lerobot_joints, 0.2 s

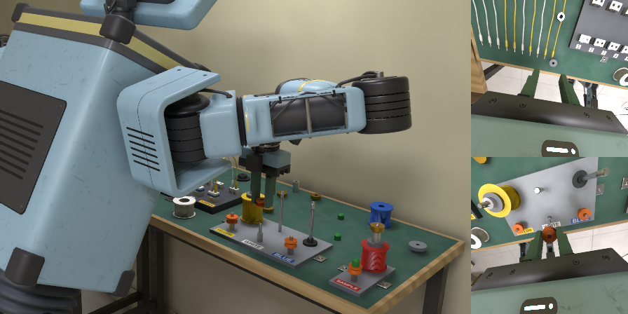R joints 130 46 -109 134 -91 77 -95, 363 -176 112, 0 0 -100, 1 -100 0, 27. L joints 132 82 -100 132 94 -92 50, 360 365 161, -1 0 -100, 0 -100 0, 39. Torso joints 394. Base. Camera -593 -968 605, 70 64 -30, 68 -73 3
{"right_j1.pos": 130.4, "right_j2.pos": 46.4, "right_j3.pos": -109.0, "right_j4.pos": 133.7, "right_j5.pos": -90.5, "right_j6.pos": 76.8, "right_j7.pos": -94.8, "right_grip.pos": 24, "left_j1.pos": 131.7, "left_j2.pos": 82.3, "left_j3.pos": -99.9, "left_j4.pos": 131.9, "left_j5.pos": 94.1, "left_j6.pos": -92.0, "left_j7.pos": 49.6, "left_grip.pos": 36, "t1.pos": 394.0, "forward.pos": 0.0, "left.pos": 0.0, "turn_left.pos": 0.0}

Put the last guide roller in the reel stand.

{"right_j1.pos": 129.1, "right_j2.pos": 46.2, "right_j3.pos": -109.6, "right_j4.pos": 133.5, "right_j5.pos": -92.2, "right_j6.pos": 76.2, "right_j7.pos": -94.6, "right_grip.pos": 1, "left_j1.pos": 131.7, "left_j2.pos": 82.3, "left_j3.pos": -99.9, "left_j4.pos": 131.9, "left_j5.pos": 94.1, "left_j6.pos": -92.0, "left_j7.pos": 49.6, "left_grip.pos": 36, "t1.pos": 394.0, "forward.pos": -0.2, "left.pos": -0.1, "turn_left.pos": 0.0}
